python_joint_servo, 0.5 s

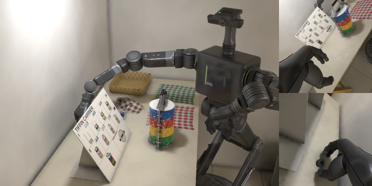R joints 85 54 -112 45 140 -42 -58, 588 -492 38, 0 0 -100, 89 45 0, 42, tips 15 19 125, 24 75 126, 6 75 126, -10 41 66, -22 39 59. L joints 107 59 -85 82 125 -86 -52, 474 290 323, 0 0 -100, -18 98 0, 45, tips 15 -17 124, 24 -77 126, 6 -77 125, -10 -40 66, -22 -39 60. Torso joints 295. Base. Camera 1332 786 954, -60 -67 -44, -74 67 0
right.servo_j([1.488, 0.942, -1.947, 0.788, 2.449, -0.738, -1.009])
right.gripper.move(0.042)
right.move_thumb(0.015, 0.019, 0.125)
right.move_index(0.024, 0.075, 0.126)
right.move_middle(0.006, 0.075, 0.126)
right.move_ring(-0.010, 0.041, 0.066)
right.move_little(-0.022, 0.039, 0.059)
left.servo_j([1.865, 1.036, -1.484, 1.434, 2.186, -1.502, -0.907])
left.gripper.move(0.045)
left.move_thumb(0.015, -0.017, 0.124)
left.move_index(0.024, -0.077, 0.126)
left.move_middle(0.006, -0.077, 0.125)
left.move_ring(-0.010, -0.040, 0.066)
left.move_little(-0.022, -0.039, 0.060)
torso.move(0.295)
base.move(0.000, 0.000, 0.000)

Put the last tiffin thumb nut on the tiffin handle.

right.servo_j([1.469, 0.931, -1.934, 0.769, 2.455, -0.737, -1.021])
right.gripper.move(0.041)
right.move_index(0.023, 0.075, 0.126)
left.move_thumb(0.015, -0.016, 0.124)
left.move_middle(0.007, -0.077, 0.125)
left.move_little(-0.021, -0.039, 0.060)
